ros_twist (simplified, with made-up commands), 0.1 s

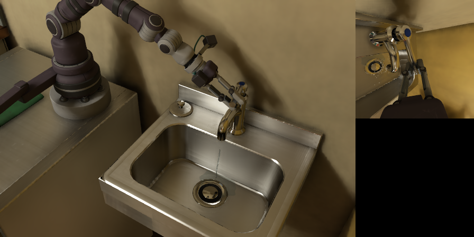R 461 33 1019, 75 18 -64, 61 20 77, 12. Camera 688 -552 1513, -40 63 -66, 85 53 -1

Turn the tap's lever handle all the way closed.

twist: {linear: {x: -0.023, y: -0.009, z: 0.008}, angular: {x: 0.17, y: 0.07, z: -0.15}}
gripper: {position: 0.000}
